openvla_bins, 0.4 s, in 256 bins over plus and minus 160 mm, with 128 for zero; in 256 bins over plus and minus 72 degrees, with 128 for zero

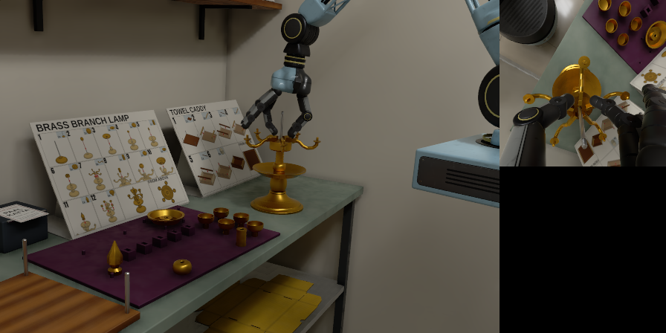R 94 -107 1516, -16 96 21, -99 -15 -8, 27, tips 0 -27 175, 30 109 169, 0 23 178, -30 108 169. Camera 476, 5 -97 -23

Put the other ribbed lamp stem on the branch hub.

114 122 80 128 136 127 63 128 128 128 128 136 121 128 129 128 128 136 122
